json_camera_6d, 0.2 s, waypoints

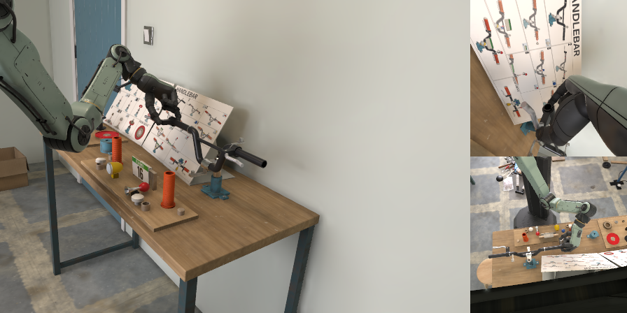R -229 -125 1199, 35 90 -25, 74 -10 67, 36, tips 20 18 148, 19 92 150, 8 54 75, -13 51 67. Base. Camera 498, 11 -94 -33
{"arm": {"position": [-0.229, -0.125, 1.199], "rotation": [-0.577, 0.414, 0.704, 0.739, -0.102, 0.666], "gripper": 0.036, "thumb": [0.020, 0.018, 0.148], "index": [0.019, 0.092, 0.150], "middle": [0.008, 0.054, 0.075], "ring": [-0.013, 0.051, 0.067]}, "base": [0.000, 0.000, 0.000]}

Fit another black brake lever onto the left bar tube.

{"arm": {"position": [-0.226, -0.124, 1.195], "rotation": [-0.576, 0.415, 0.704, 0.740, -0.102, 0.665], "gripper": 0.020, "thumb": [0.021, 0.052, 0.140], "index": [0.024, 0.060, 0.142], "middle": [0.008, 0.053, 0.076], "ring": [-0.013, 0.050, 0.068]}, "base": [0.000, 0.000, 0.000]}
